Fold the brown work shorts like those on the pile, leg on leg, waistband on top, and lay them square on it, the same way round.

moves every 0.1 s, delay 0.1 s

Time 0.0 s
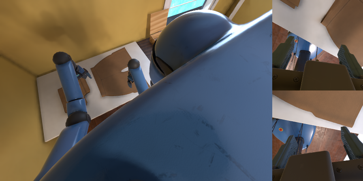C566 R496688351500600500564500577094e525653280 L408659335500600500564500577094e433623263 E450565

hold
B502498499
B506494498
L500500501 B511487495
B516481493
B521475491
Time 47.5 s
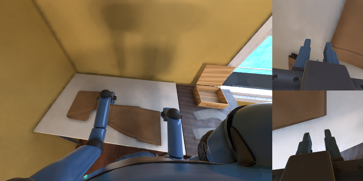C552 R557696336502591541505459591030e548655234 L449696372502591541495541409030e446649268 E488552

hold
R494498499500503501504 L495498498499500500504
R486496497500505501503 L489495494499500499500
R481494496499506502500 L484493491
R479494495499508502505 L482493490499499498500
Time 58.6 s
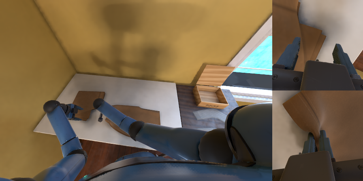C552 R447703342514598516599487492012e503637286 L393684330520595523508522403071e426652255 E488552

R508480500501500506500
R509479499501500507500
R510479499500500508500
R511478499500500509500
R512478499501500510500
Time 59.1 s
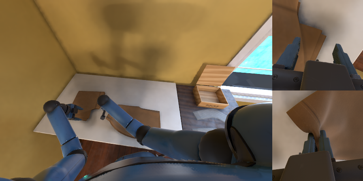C552 R452692342502599517600499492012e513644283 L393684330520595523508522403071e426652255 E488552

R514478499501500511500
R516478499501500511500
R517479499501500511500
R518480498501500511500
R520480498501500511500
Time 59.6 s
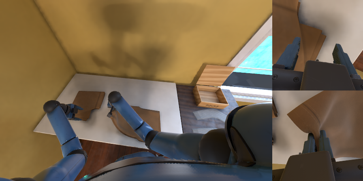C552 R460680341482596519598520492012e524650278 L393684330520595523508522403071e426652255 E488552

R522481498501500511500
R523482498501501512500
R524483498501501512500
R525484498501500512500
R526485498501500511500
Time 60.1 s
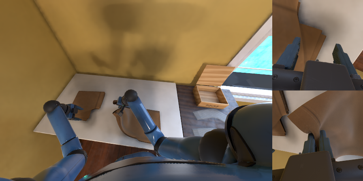C552 R472670340461590521591542492011e537655271 L393684330520595523508522403071e426652255 E488552

R527487498501500509500
R528489498500500508500
R528491498500500508504
R529492497501500507500
R530494497501500506500
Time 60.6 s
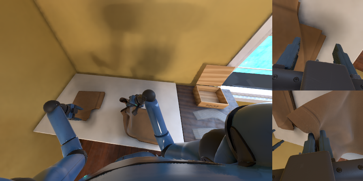C552 R487663339445581522582557493011e546657263 L393684330520595523508522403071e426652255 E488552

R530496497500500505500
R530498498500500504500
R529500498500500502504
R529501498500500501500
R529503497500500501500
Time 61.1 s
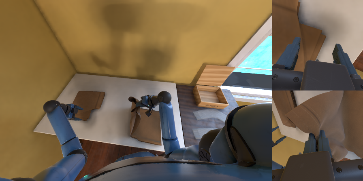C552 R505661338438575522576565494009e550657256 L393684330520595523508522403071e426652255 E488552

R528504497
R527506497500500501500
R527508498
R526509498500500501500
R524510498
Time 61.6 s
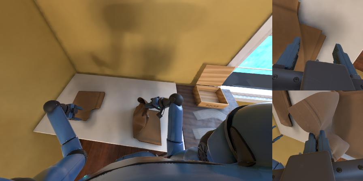C552 R519664336436574522575566494009e550657253 L393684330520595523508522403071e426652255 E488552

R523511498500500501500
R522511498500500501500
R521512498501500501500
R520513498500500501500
R519513498500501501500
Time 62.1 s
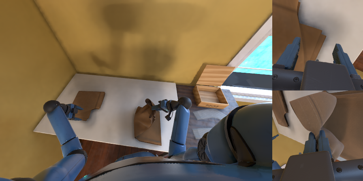C552 R532670335435572523573568494009e549657251 L393684330520595523508522403071e426652255 E488552

R517513499500501501500
R515514499500500502500
R514513499
R513513499500500501500
R512512499
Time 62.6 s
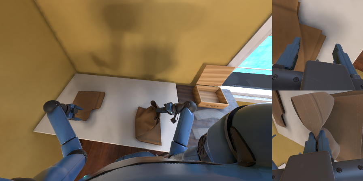C552 R541678335432570523571570494009e549657251 L393684330520595523508522403071e426652255 E488552

R511511498500500501500
R509511498
R508510499
R506509500500500501500
R504505500
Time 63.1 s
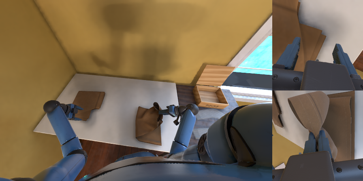C552 R546684334431569523570571494009e549657252 L393684330520595523508522403071e426652255 E488552

hold
hold
hold
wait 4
R501501499500500501500
R503503499501500502500
